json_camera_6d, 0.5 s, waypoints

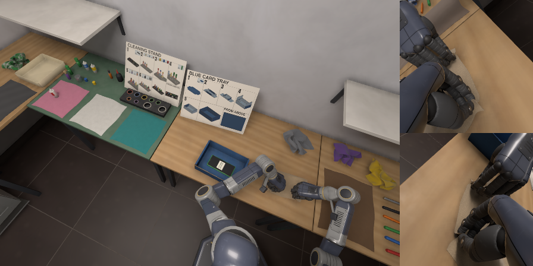R 510 337 978, -6 50 86, -92 -37 16, 0, tips 16 45 121, 22 56 125, 4 55 124, -12 52 121, -28 54 109. L 383 296 994, -5 51 86, -93 -34 15, 0, tips 15 -45 121, 21 -57 125, 4 -54 124, -12 -52 122, -28 -54 110. Base. Camera 1004, 5 -50 -86
{"right": {"position": [0.510, 0.337, 0.978], "rotation": [-0.399, 0.782, -0.480, -0.915, -0.372, 0.156], "gripper": 0.000, "thumb": [0.016, 0.045, 0.121], "index": [0.022, 0.056, 0.125], "middle": [0.004, 0.055, 0.124], "ring": [-0.012, 0.052, 0.121], "little": [-0.028, 0.054, 0.109]}, "left": {"position": [0.383, 0.296, 0.994], "rotation": [-0.369, 0.790, -0.489, -0.928, -0.343, 0.145], "gripper": 0.000, "thumb": [0.015, -0.045, 0.121], "index": [0.021, -0.057, 0.125], "middle": [0.004, -0.054, 0.124], "ring": [-0.012, -0.052, 0.122], "little": [-0.028, -0.054, 0.110]}, "base": [0.000, 0.000, 0.000]}

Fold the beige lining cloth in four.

{"right": {"position": [0.519, 0.305, 0.966], "rotation": [-0.400, 0.780, -0.481, -0.915, -0.372, 0.156], "gripper": 0.000, "thumb": [0.017, 0.060, 0.115], "index": [0.020, 0.043, 0.120], "middle": [0.004, 0.051, 0.122], "ring": [-0.012, 0.051, 0.121], "little": [-0.028, 0.053, 0.109]}, "left": {"position": [0.390, 0.266, 0.982], "rotation": [-0.367, 0.790, -0.490, -0.928, -0.344, 0.142], "gripper": 0.000, "thumb": [0.018, -0.060, 0.114], "index": [0.020, -0.044, 0.120], "middle": [0.004, -0.050, 0.122], "ring": [-0.012, -0.051, 0.122], "little": [-0.027, -0.054, 0.110]}, "base": [0.000, 0.000, 0.000]}
